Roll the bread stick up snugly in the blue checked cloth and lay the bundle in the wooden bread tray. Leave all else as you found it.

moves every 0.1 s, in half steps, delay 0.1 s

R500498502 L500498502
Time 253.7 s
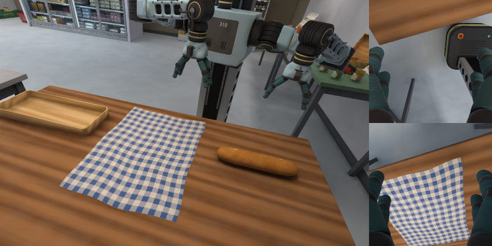C537 R515570416500600500586500450112t519434631i519566631m481566631r481434631e459525468 L602577402500600500413500550112t519566631i519434631m481434631r481566631e661547443

B504499503
B513497511
R498500502 L498500502 B526495521
B538493530
B547492538
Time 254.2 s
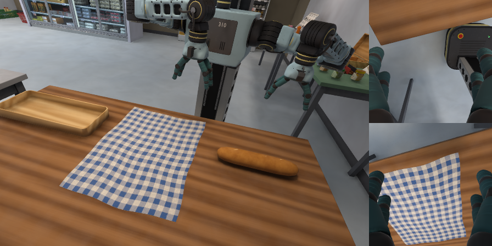C537 R514570410500600500588500453112t519434631i519566631m481566631r481434631e457525461 L602577399500600500411500546112t519566631i519434631m481434631r481566631e659546442

B553491543
B555491544
B553491542
B547492538
B539493531
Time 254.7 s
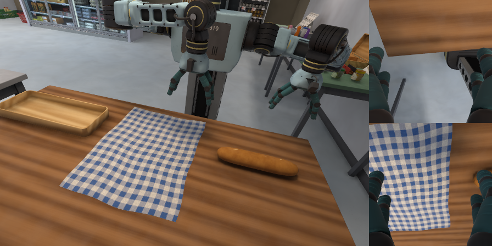C537 R513571380500600500595500468112t519434631i519566631m481566631r481434631e448524420 L601577383500600500405500531112t519566631i519434631m481434631r481566631e651547436

B527495522
B514498511
hold
hold
hold
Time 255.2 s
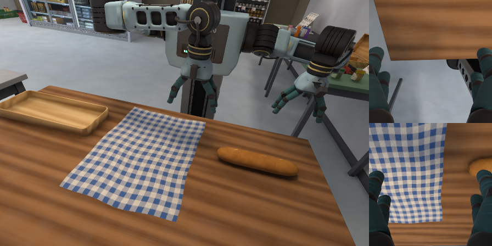C537 R514570373500600500596500472112t519434631i519566631m481566631r481434631e447524409 L602577380500600500404500527112t519566631i519434631m481434631r481566631e649547435

hold
hold
hold
hold
hold
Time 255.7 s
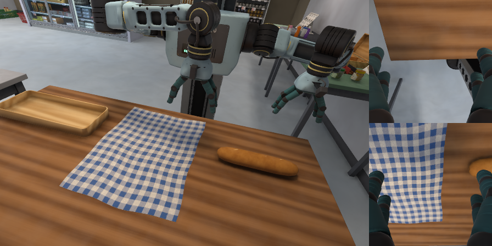C537 R514570373500600500596500472112t519434631i519566631m481566631r481434631e447524410 L601577380500600500404500527112t519566631i519434631m481434631r481566631e649547435

E488501
E463503
E428505
E396507
E376508
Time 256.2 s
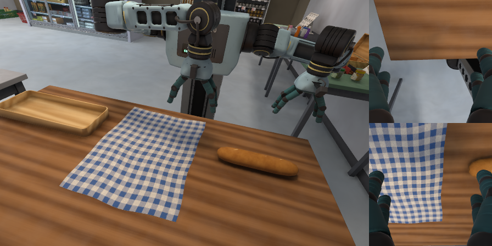C537 R514570373500600500596500472112t519434631i519566631m481566631r481434631e447524410 L601577380500600500404500527112t519566631i519434631m481434631r481566631e649547434

E373508
E387508
E418506
hold
hold
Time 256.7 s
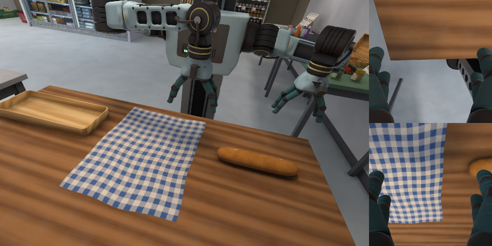C537 R514570373500600500596500472112t519434631i519566631m481566631r481434631e447524410 L601577380500600500404500527112t519566631i519434631m481434631r481566631e649547435

hold
hold
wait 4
L498500501500502500500
L496502499501504502500
L492504496500508506500e495510491
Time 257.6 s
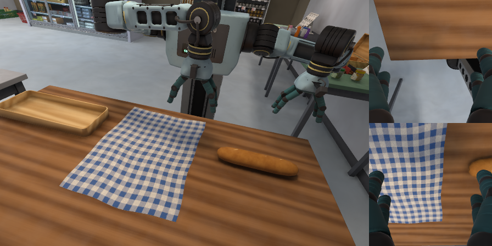C537 R514570373500600500596500472112t519434631i519566631m481566631r481434631e447524410 L601577380500600500404500527112t519566631i519434631m481434631r481566631e649547434

L487506494501512508500
L482508491499516511500e494524487
L477510487500520513500e494528483
L473512484501526515500e490534476
L468514479499530517500e488534472
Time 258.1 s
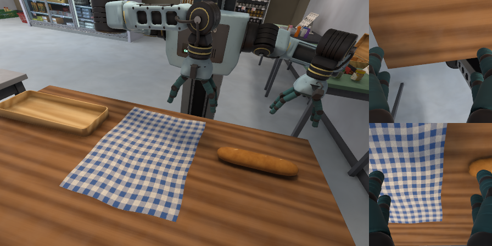C537 R514570373500600500596500472112t519434631i519566631m481566631r481434631e447524410 L598579378494600501407494537112t519566631i519434631m481434631r481566631e648550433

L461516477500536519500e487534468
L453516474498540520500e483536462
L448514471496544520500e481530458
L443512469496548518500e479530452
L438510468493552517500e475526445
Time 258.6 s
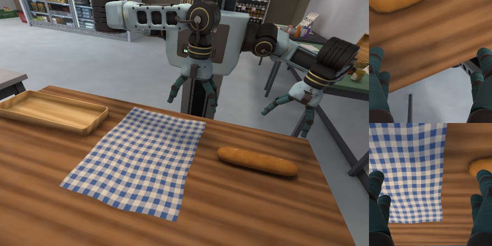C537 R514570373500600500596500472112t519434631i519566631m481566631r481434631e447524410 L590582373482598505421483559112t519566631i519434631m481434631r481566631e645556426

L434508467492556515500e473520439
L434504467489558512500e470516436
L434502467489560510500e467508435
L436500467487560506500e467500435
L440498467486560503500e467488435
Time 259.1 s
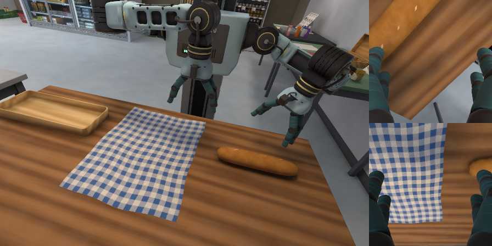C537 R514570373500600500596500472112t519434631i519566631m481566631r481434631e447524410 L577584366476597508452481585112t519566631i519434631m481434631r481566631e640559414

L445496468485560499500e470478436
L453494467485558494500e474468441
L462492469485554492500e476462447
L472490467486550490500e478456453
L481490468485544488500e483454462
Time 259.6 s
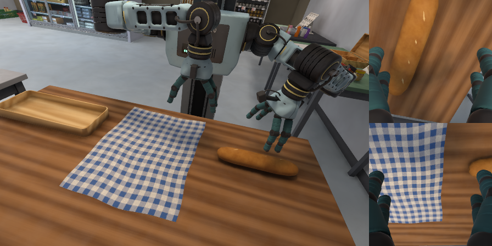C537 R514570373500600500596500472112t519434631i519566631m481566631r481434631e447524410 L568583359482598509489489599112t519566631i519434631m481434631r481566631e634555401

L490488470487540487500e485454467
L497488472487534486500e487454473
L501488472489530487500e485456475
L504488475489526487500e490460482
L506490479492522488500e494464487
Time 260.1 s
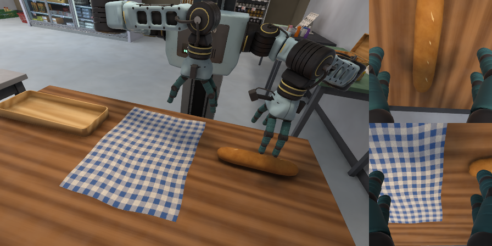C537 R514570373500600500596500472112t519434631i519566631m481566631r481434631e447524410 L566581352494600503516498599112t519566631i519434631m481434631r481566631e630544394

L507490483492516490500e495472491
L506492487495512491500e492478490
L506492492e496486495
L503496497499504496500e499492498
hold
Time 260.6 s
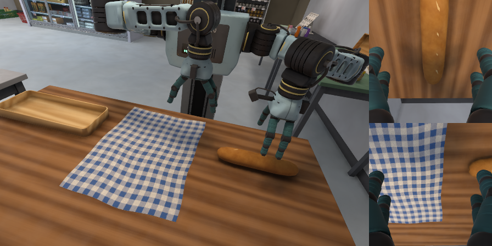C537 R514570373500600500596500472112t519434631i519566631m481566631r481434631e447524410 L568580349499600500525500597112t519566631i519434631m481434631r481566631e629540392

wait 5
L497496505
hold
hold
hold
R483502512500514500500t500502500i500498500m500498500r500502500 L499510503t500498500i500502500m500502500r500498500
R463504523500528500500t500512500i500488500m500488500r500512500 L499526503497500499500t500488500i500512500m500512500r500488500
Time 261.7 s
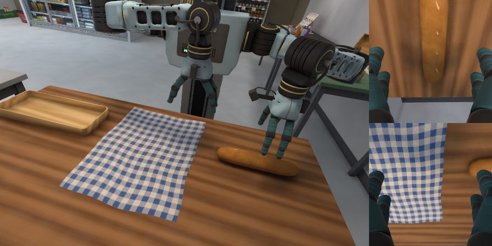C537 R514570373500600500596500472112t519434631i519566631m481566631r481434631e447524410 L568580349500600500525500597112t519566631i519434631m481434631r481566631e629540392

R438508540500550500500 L499546504t500488500i500512500m500512500
R417512554500568500500t500511500i500489500m500489500r500511500 L497558505t500489500i500511500m500511500r500489500
R402514565500580500500t500511499i500490499m500490499r500510499 L499556504t500498500i500503500m500503500r500497500
R395516570500588500500t500511500i500489500m500489500r500511500 L499548503t500489501i500518501m500518501r500482501
R391516571502590499500t500502500i500496500m500496500r500503500e397504575 L499530503t500498500i500504500m500504500r500496500
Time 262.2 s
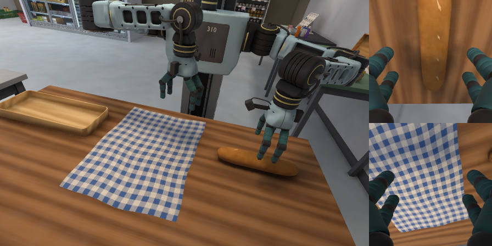C537 R500572381500600499578499438083t519451631i519551631m481551631r481449631e430526418 L568589349500600500525500597091t519553631i519446631m481446631r481554631e630542393

R389516571502592499500t500511500i500482500m500482500r500518500 Lt500488501i500518501m500518501r500482501
R387516572503592501500t500503500i500496500m500496500r500504500 Lt500502499i500496499m500496499r500504499
R390516573503594501500t500513499i500483499m500483499r500517499 Li500495499m500495499r500505499
R392518573503594501500t500498499i500504499m500504499r500496499
R395522571503592501500t500497500
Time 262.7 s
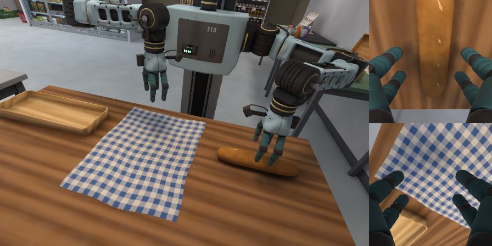C537 R480575394500600499532499405062t519460631i519539632m481539632r481461632e414527432 L568592349500600499525500597077t519547632i519455632m481455632r481545632e630543394

R406532566503586501500i500508500m500508500 Lt500501500
R423544560503576501500r500496500
R445566550502552499500
R464582544
R482584534e489524537
